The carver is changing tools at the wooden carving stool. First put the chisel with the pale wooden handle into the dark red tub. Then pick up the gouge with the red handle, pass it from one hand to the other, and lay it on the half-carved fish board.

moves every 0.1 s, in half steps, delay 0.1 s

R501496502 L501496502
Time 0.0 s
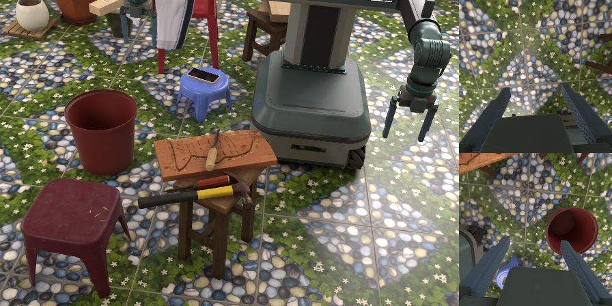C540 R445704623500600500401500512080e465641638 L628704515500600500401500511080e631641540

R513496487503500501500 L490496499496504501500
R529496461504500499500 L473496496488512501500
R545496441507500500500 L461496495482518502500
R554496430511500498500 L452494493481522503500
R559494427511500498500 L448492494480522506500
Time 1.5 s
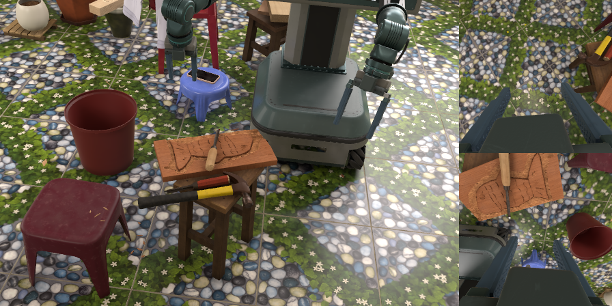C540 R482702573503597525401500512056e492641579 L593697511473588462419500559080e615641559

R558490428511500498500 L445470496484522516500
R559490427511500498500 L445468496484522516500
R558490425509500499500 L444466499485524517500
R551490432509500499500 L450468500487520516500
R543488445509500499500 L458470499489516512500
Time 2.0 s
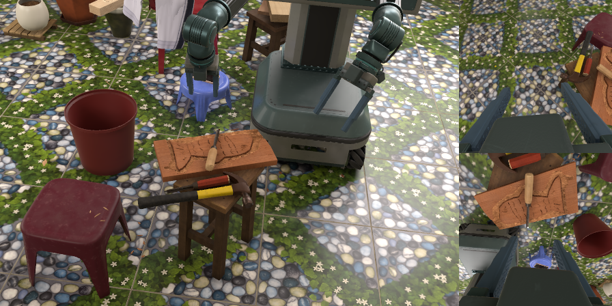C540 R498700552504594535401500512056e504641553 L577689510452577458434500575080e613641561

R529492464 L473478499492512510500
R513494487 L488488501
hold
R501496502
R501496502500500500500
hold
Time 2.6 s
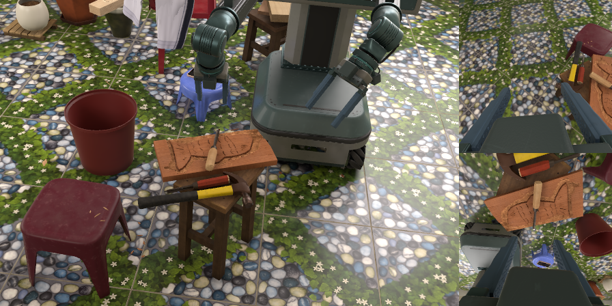C540 R504699544504592539401500511056e509641543 L571686509443571458441500581080e612641560

hold
L502496503
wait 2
R500496500
R500500500 L501498502
R501508502e499512498 L501506502e502512499
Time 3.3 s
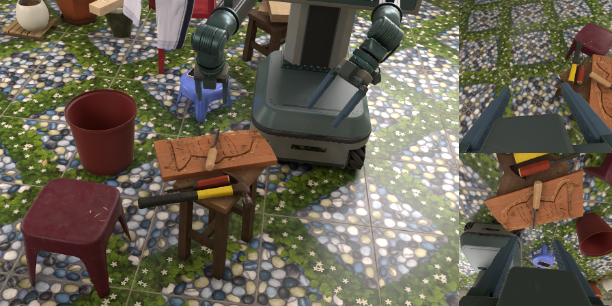C540 R504699543504592539401500511056e509641543 L571686510443571458441500581080e612641561

R501518502e499524498 L500518500e501524497
R500530500e499534498 L500530500e499534498
R500542500e498540501 L501542502e498540497
R501550502e500544507 L501550502e497544495
R501550502e500544507 L501550502e497544495
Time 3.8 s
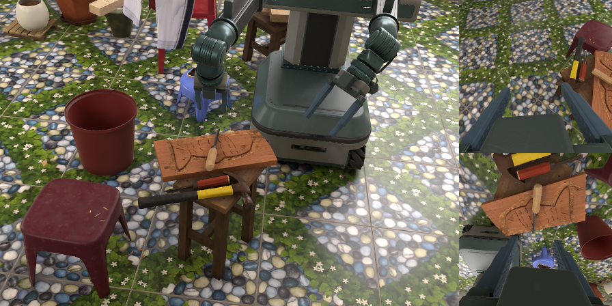C540 R504707543504592539401500511056e509648543 L571693510443571458441500581080e612648561

R500550500e499544503 L501548502e498544497
R500548500e500542500 L500544500e499542498
R501550502e499542503 L500546500e498542497
R501548502e500542500 L501546502e499542498
R501550502e498542501 L499546503e499542498
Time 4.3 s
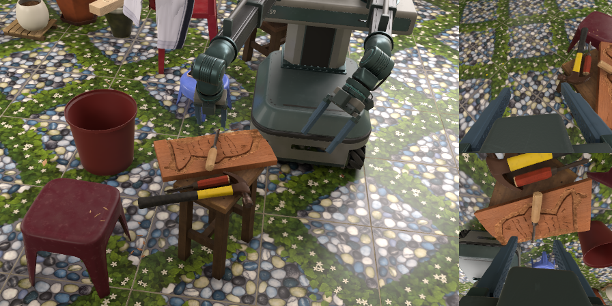C540 R504721544504593537401500511056e509661544 L571708509444572459441500581080e612661560

R500548500e500542500 L500544500e499542498
R500550500e500542500 L500546500e499542498
R501550502e498542501 L501546502e499542498
R501548502e500542500 L501544502e500542500
R501548502e499542498 L501544502e500542500
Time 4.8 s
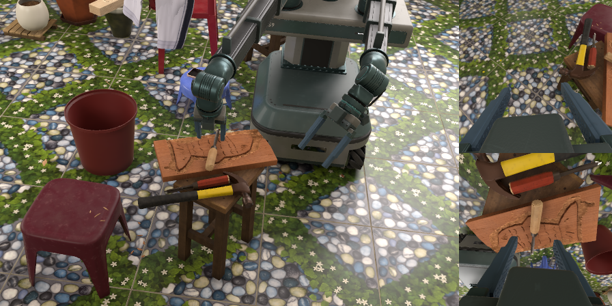C540 R504732544504593537401500511056e509673544 L571719510444572459441500581080e612673560

R500548500e500542500 L501546502e499542498
R500546500e499544498 L500542500e500544500
R500538500e498544494 L500534500e504544502
R501524502e498532494 L501522502e504532502
R501508502e499514498 L501508502e503514501
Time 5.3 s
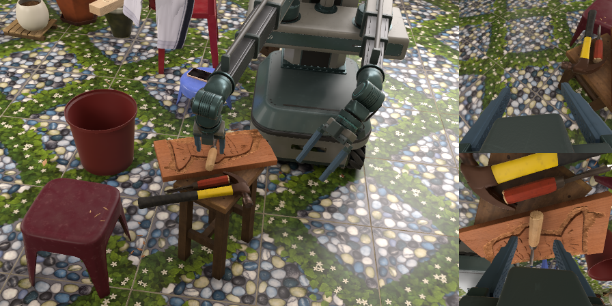C540 R504745543504592539401500511056e509686543 L571732510443571458441500581080e612686560

hold
hold
R500498500 L501498502
R500508500e499514498 L501508502e500514500
R500526500e500528500 L500526500e499528498
R501540502e499540503 L500540500e498540497
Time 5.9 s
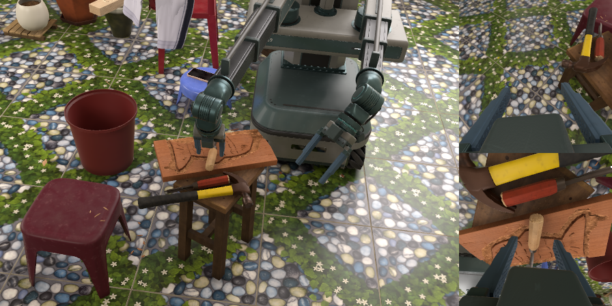C540 R504748543504592539401500511056e509689543 L571734510443571458441500581080e612689561

R501548502e501544504 L500548500e498544497
R500546500e499544503 L501544502e498544497
R500538500e498542497 L501536502e501542502
R500522500e499526496 L501520502e503526501
hold
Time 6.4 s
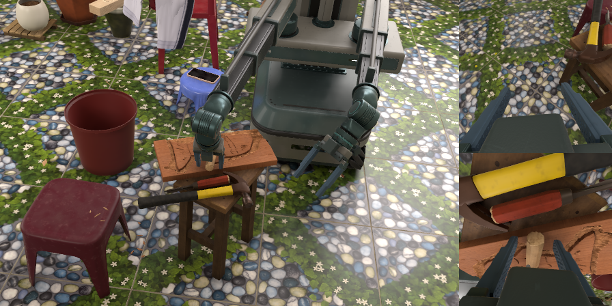C540 R504760543504592539401500511056e509701543 L571746510443571458441500581080e612701561

R501494502
L500494500
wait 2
R500496500500500500460
R500496500500500500460
R501496502500500500460
hold
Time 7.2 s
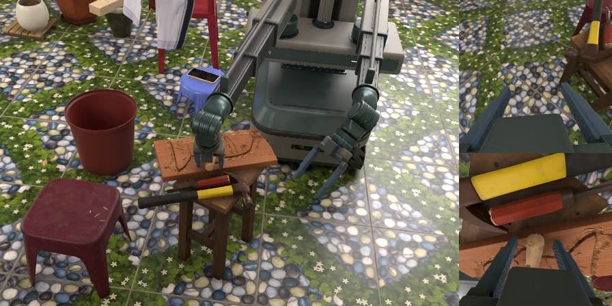C540 R504760543504592539401500511056e509702543 L571746510443571458441500581080e612702561

hold
R500496500500500500460
R500496500500500500465
hold
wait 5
R500494500 L501494502
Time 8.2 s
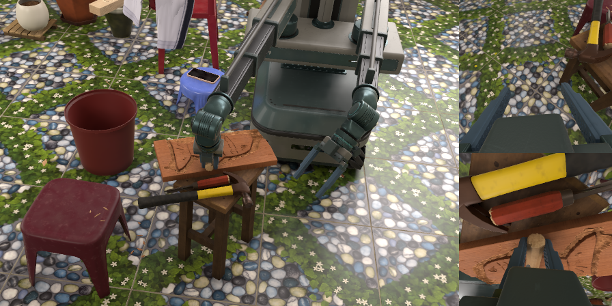C540 R504760544504592539401500511024e509702543 L571746510443571458441500581080e612702561

R500484500e500490500 L501484502e500490500
R501468502e500472500 L500468500e499472498
R501454502e500460500 L500454500e499460498
R500452500e499458498 L500454500e499458498
R500460500e499464498 L501460502e500464500
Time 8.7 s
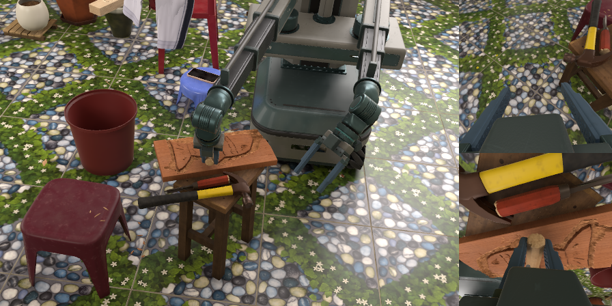C540 R504754543504592539401500511024e509697543 L571740510443571458441500581080e612697561

R501476502e499480498 L501476502e500480500
hold
hold
hold
hold
R476494526500490500500
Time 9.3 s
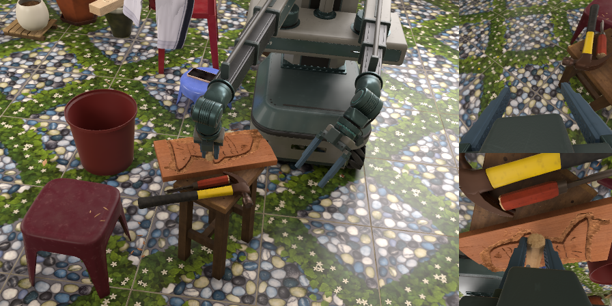C540 R504750544504592539401500511024e509692543 L571736510443571458441500581080e612692561

R454494553500482500500
R442496568500478500500
R435496575500474500500
R431498577497472499500
R432502574493472500500
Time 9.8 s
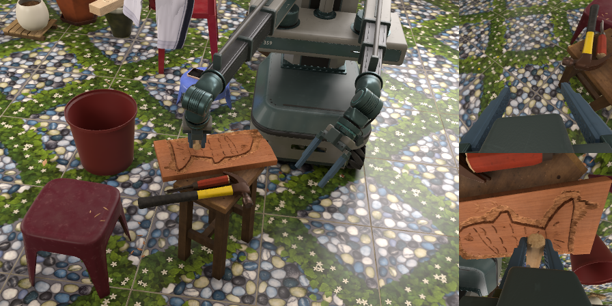C540 R492750557498592538400500495024e502692556 L571736510443571458441500581080e613692561

R434506573487474499500
R434508573483474497500
R434508571482474495500
R432506572481472493500
R435506572480472492500
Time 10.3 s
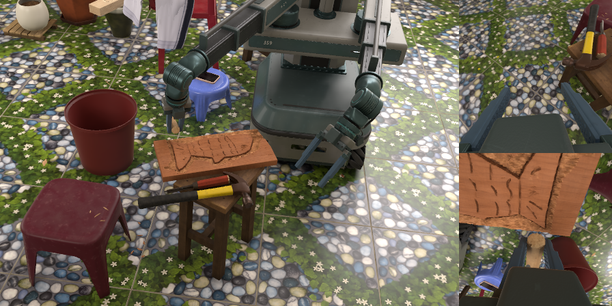C540 R473753578493597524405500469024e490692584 L571736510443571458441500581080e613692561

R435504572480474492500
R437502571480474492500
R438500573481472489500
R436498574482472488500
R436496574484474487500
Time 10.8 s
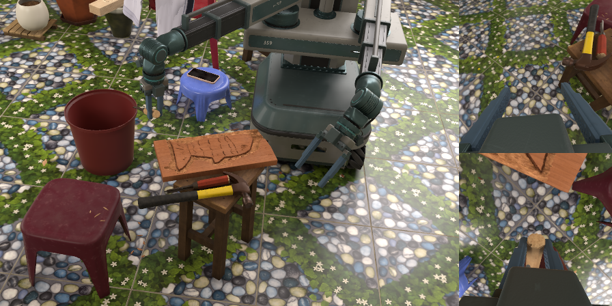C540 R455755598498600503417500445024e473692614 L571736510443571458441500581080e613692561

R438494573484474487500
R439492574486474486500
R440490576486472486500
R441486573487472484500
R439484574488474482500
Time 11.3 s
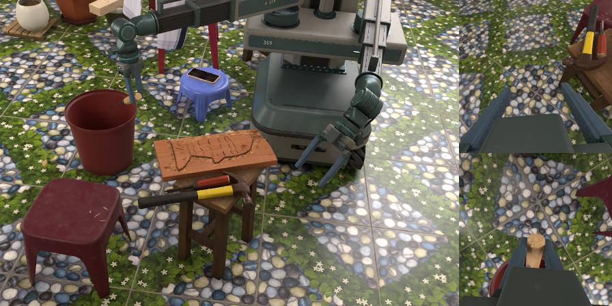C540 R440754617512599489432500427024e451692639 L571736510443571458441500581080e613692561

R440482576488474482500
R441480578491472482500
R442480575491472482500
R450480565492476484500
R462482552496482486500
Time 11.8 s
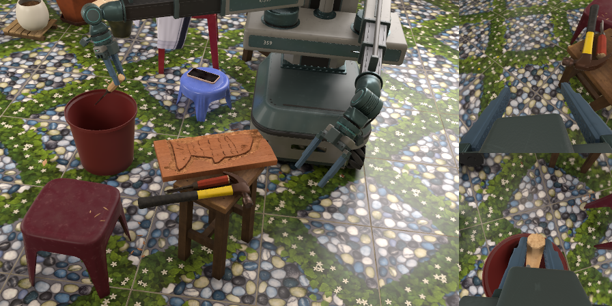C540 R422750640535592483456500410024e423692659 L571736510443571458441500581080e613692561

R481488529
hold
hold
hold
R500496500498500501500
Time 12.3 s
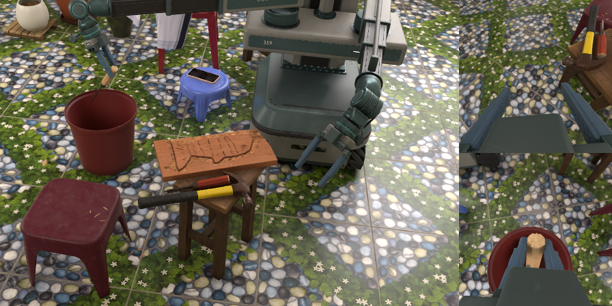C540 R417748647542589484463501407024e414692664 L571736510443571458441500581080e613692561

R500502500e497508502 L500504500e500508500
R501514502e497520499 L500516500e500520500
R500528500e499532498 L501530502e500532500
R500542500e501540497 L501542502e499540498
R501550502e505544497 L501550502e495544496
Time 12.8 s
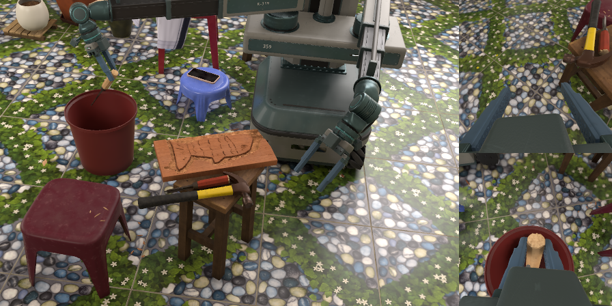C540 R417752647542589483463500407024e414696665 L571740510443571458441500581080e612696560

R501550502e505544497 L501550502e496544498
R500548500e502542499 L501546502e499542498
R500548500e501542497 L500546500e499542498
R501548502e502542499 L500548500e498542497
R501548502e502542499 L500548500e499542498
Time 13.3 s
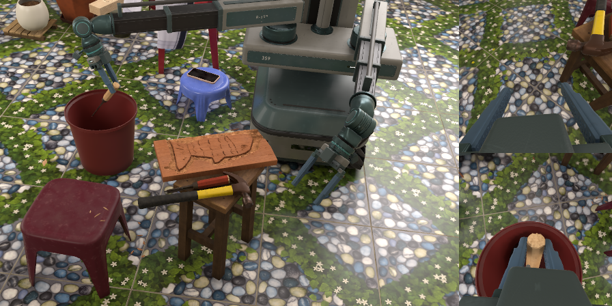C540 R417766647541590484463500407024e415708664 L571755510444572459441500581080e612708560

R500548500e499542498 L501546502e500542500
R500546500e499542498 L503544501e500542500
R500546500e499542498 L502544499e502542499
R501544502e497542499 L500542500e500542500
R501534502e492542503 L501534502e505542504
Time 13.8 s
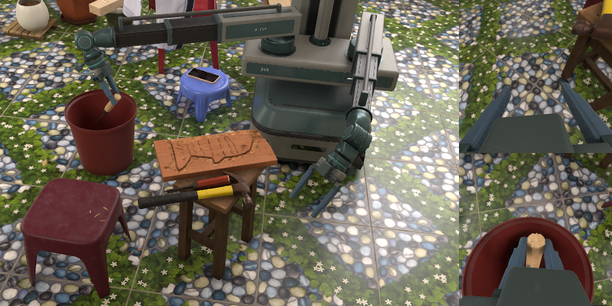C540 R417779646541590484463500407024e415721664 L571767510444572459441500581080e612721560

R500520500e493528500 L501520502e505528504
R500504500e497510499 Le501510502
Re499500498
hold
hold
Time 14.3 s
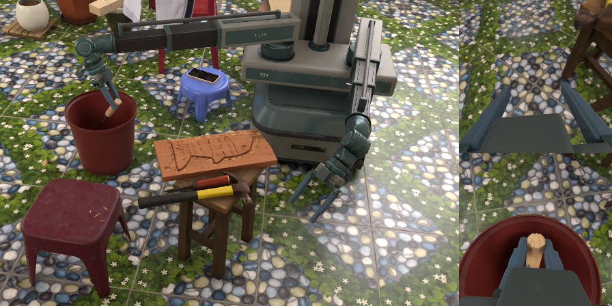C540 R417783647542589483463500407024e414727665 L571771510443571458441500581080e612727561

R500496500500498500518
hold
R501498502500500500500
hold
hold
hold
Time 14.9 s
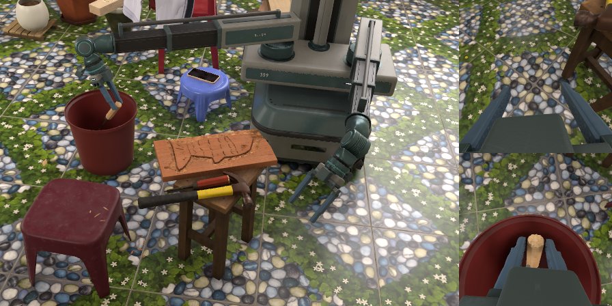C540 R417783647542589484464500407031e414727664 L571771510443571458441500581080e612727561

R500496500
hold
hold
hold
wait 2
R500486500e500490500 L500486500e500490500
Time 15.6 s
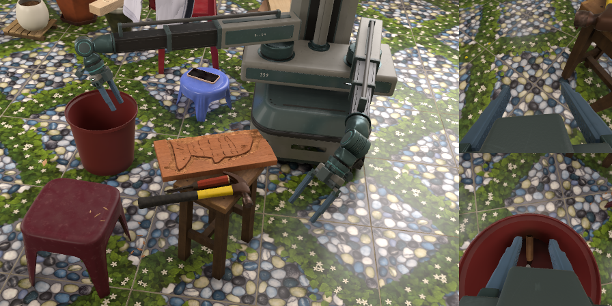C540 R417783647542589484463500407042e414727664 L571771510443571458441500581080e612727561

R501470502e500474500 L500468500e500474500
R501452502e498462501 L501452502e503462501
R500442500e494456502 L503444501e505456504
R500440500e492456503 L502440499e505456504
R500442500e497458502 L500442500e504458502
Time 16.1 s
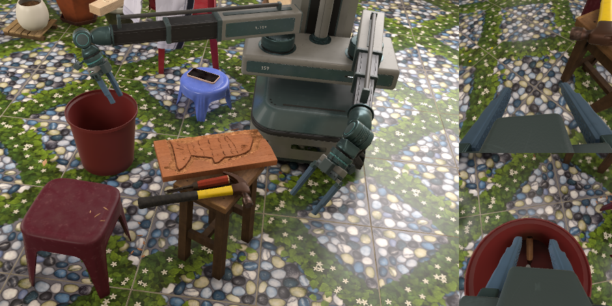C540 R417775647543589483463500407042e413719665 L571763510442570458441500581080e613719561

R503444501e498456501 L501446502e501456502
R503446501e500458500 L501448502e500458500
R500454500e504458499 L501456502e498458497
R500468500e506468498 L500470500e495468496
L500488500
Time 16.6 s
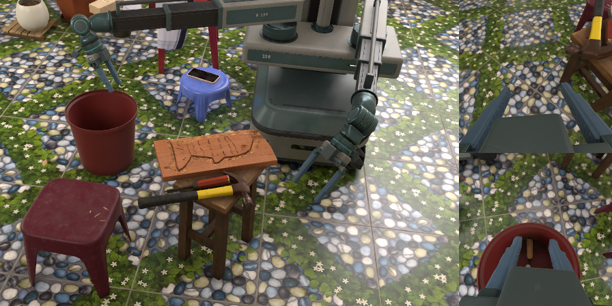C540 R417761647543589483463500407042e413706665 L571750510443570458441500581080e613706561

hold
hold
hold
R523492477498508497500 L471496510500506500500
R545488453497516492500 L440496518500512500500
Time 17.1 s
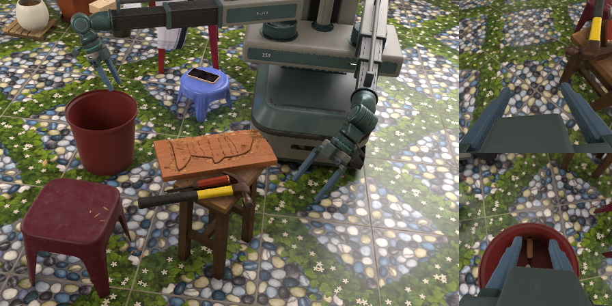C540 R417761647542589483463500407042e414705664 L571749510443571458441500581080e612705561

R560484438496522491500 L419498523500514500500
R564482431493524490510 L411498526500516500460
R566480427492524488500 L406498529500518500460
R568480428492524488500 L408496528500518500460
R566480429491524489500 L408496528500516500460
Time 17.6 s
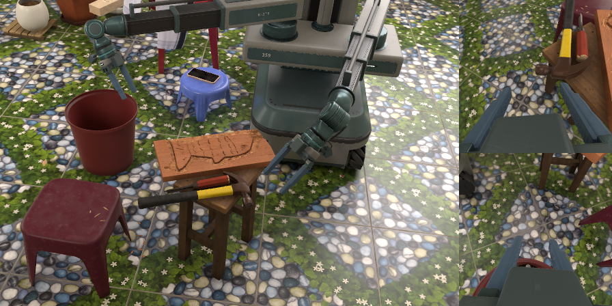C540 R434758627546583469444500417046e426705657 L546750517438571468454500589069e596705561

R566480427491526489500 L408496528500516500467
R565478428491526489500 L408498528500518500500
R565478428489524491500 L408498528500518500500
R565476428490524492500 L406496529500516500500
R561478430490524492500 L411496526500516500500
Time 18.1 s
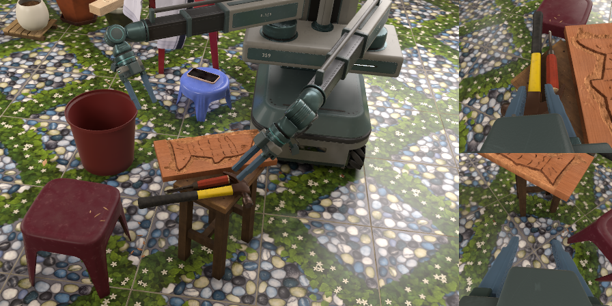C540 R452753607544576452426500433052e444705649 L520750525434572478469500595029e575705561

R554478440491520494500 L422496523500514500500
R544482451491516494500 L438496520500512500500
R524486474495510496500 L467496512
hold
R500494500
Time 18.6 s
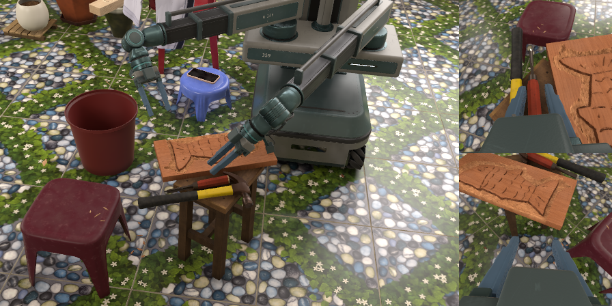C540 R462750594540571441417500444052e459705644 L504750530432572485478500598029e560705561

hold
R501496502
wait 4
L501496494
L499496491
L500496493
hold
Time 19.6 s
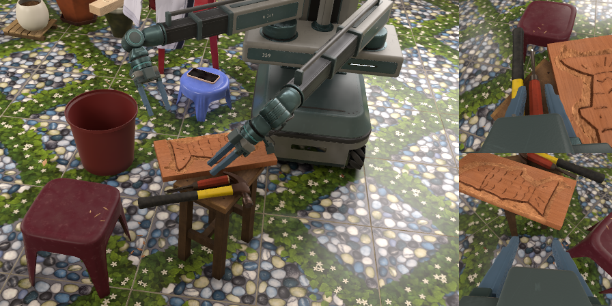C540 R462750594540571441417500444052e458705644 L504750529432572485478500598029e560705560

hold
hold
R500500500 L500500500
R500514500e500518500 L500512500e499518498
R501532502e502532499 L501530502e499532498
R503544501e503542498 L501544502e499542498
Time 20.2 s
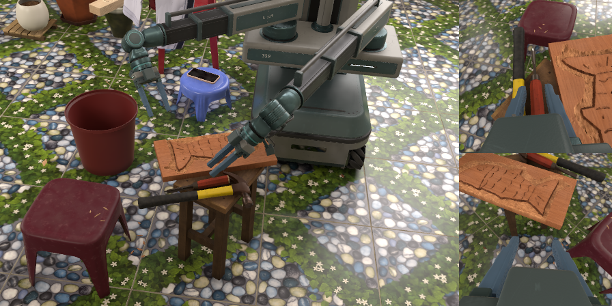C540 R462751594540571441417500444052e458707644 L504752528432572485478500598029e560707560

R503546501e503544498 L501546502e496544498
R500542500e500544500 L500542500e499544498
R500530500e498536501 L500530500e502536499
R501512502e498518501 L501512502e502518499
L501498502
